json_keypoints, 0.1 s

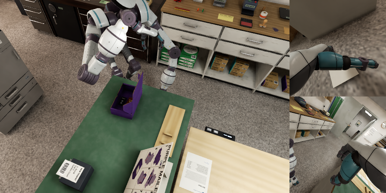R 622 -20 1085, 16 9 -98, 59 79 17, 80, tips 21 8 153, 30 108 154, 6 108 155. L 548 194 50, -15 10 -98, -79 59 18, 97, tips 127 -2 111, 33 -96 128, 6 -143 142. Base. Camera 1420 -618 1879, -49 34 -81, 54 84 3
{"right": {"points": [602.9, -31.7, 1203.0, 593.0, -60.0, 1076.5, 651.9, 19.1, 1093.8], "thumb": [21.4, 7.6, 153.1], "index": [30.0, 108.1, 154.5], "middle": [5.8, 108.1, 154.7]}, "left": {"points": [565.9, 182.6, 167.9, 501.9, 228.6, 60.1, 594.7, 160.1, 39.5], "thumb": [126.9, -1.7, 110.8], "index": [33.2, -95.6, 127.5], "middle": [6.4, -142.9, 141.7]}, "base": [0.0, 0.0, 0.000]}

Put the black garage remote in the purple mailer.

{"right": {"points": [603.0, -31.7, 1202.8, 593.1, -60.0, 1076.3, 652.0, 19.1, 1093.6], "thumb": [21.5, 7.0, 153.1], "index": [30.0, 108.0, 154.5]}, "left": {"points": [565.7, 182.6, 167.7, 497.6, 231.7, 60.8, 598.8, 156.9, 38.4], "thumb": [124.9, 8.8, 109.3], "index": [33.2, -95.7, 127.6], "middle": [6.4, -145.4, 141.7]}}
